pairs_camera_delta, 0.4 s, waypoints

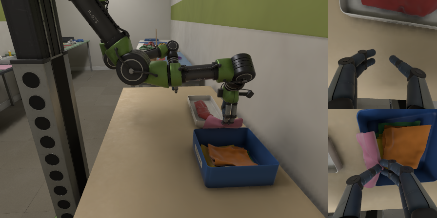R 246 47 821, 0 91 41, 4 41 -91, 0, tips 0 -9 145, 12 3 146, -12 2 146. L 69 -119 1241, 9 91 41, 6 40 -91, 31, tips 0 25 146, 12 -23 146, -12 -23 147. Base. Camera 524, 0 -91 -40

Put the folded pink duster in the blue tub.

R: position x=+4 y=+64 z=-69 rotation rx=-0.1 ry=+4.1 rz=+1.9 thumb thumb_x=+0 thumb_y=+27 thumb_z=-16 index index_x=+0 index_y=-22 index_z=-12 middle middle_x=+0 middle_y=-21 middle_z=-12 | L: position x=+0 y=+0 z=+0 thumb thumb_x=+0 thumb_y=+0 thumb_z=+0 index index_x=+0 index_y=+0 index_z=+0 middle middle_x=+0 middle_y=+0 middle_z=+0 | base forward=+0 left=+0 turn_left=+0.0
